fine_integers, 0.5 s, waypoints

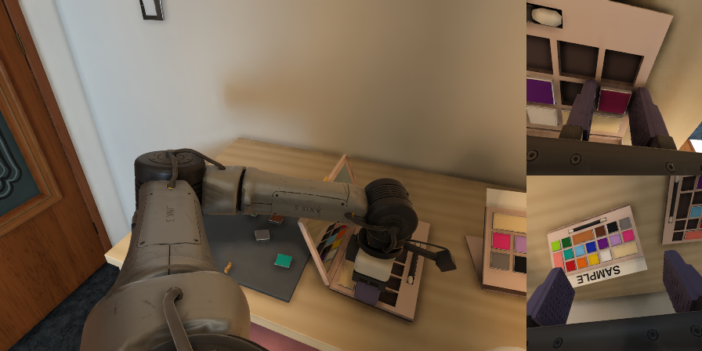R 515 -51 1088, 0 0 -100, 0 100 0, 94. L 434 177 804, 0 0 -100, -100 7 0, 37. Base. Camera 11 182 1290, 76 36 -54, 41 -91 -3
51533,-5136,108774,1,31416,2,9400,43365,17748,80411,21413,-22978,-96,3685,0,0,0

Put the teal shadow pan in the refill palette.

51532,-5136,108777,2,31416,3,9400,41022,18209,86895,26020,-17568,-52,4685,-6,0,0
